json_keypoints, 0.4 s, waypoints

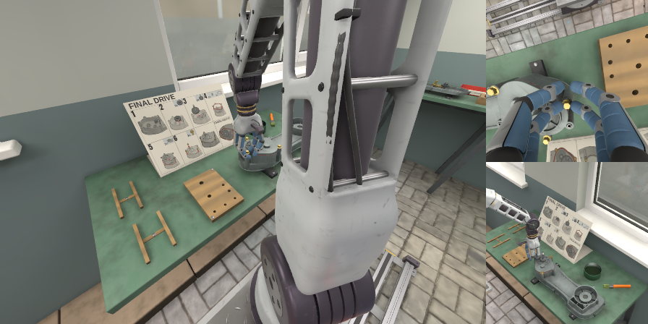R 669 -193 124, -7 -4 -100, 20 98 -5, 8, tips 18 -11 147, 18 13 147, -18 13 147, -18 -14 147. Base. Head -39 40. Camera 303 136 490, 59 -48 -64, -63 -77 0
{"arm": {"points": [677.9, -188.1, 243.5, 666.2, -206.6, 124.7, 672.0, -178.9, 123.2], "thumb": [18.4, -11.5, 146.8], "index": [18.4, 12.9, 146.7], "middle": [-18.4, 12.7, 147.5], "ring": [-18.4, -13.7, 147.4]}, "base": [0.0, 0.0, 0.000], "head": [-0.685, 0.699]}

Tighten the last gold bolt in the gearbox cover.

{"arm": {"points": [677.5, -187.3, 243.5, 665.3, -201.5, 124.4, 673.9, -179.4, 123.2], "thumb": [18.4, -9.5, 146.6], "index": [18.4, 10.0, 146.5], "middle": [-18.4, 10.1, 146.4], "ring": [-18.4, -10.0, 146.3]}, "base": [0.0, -0.1, 0.000]}
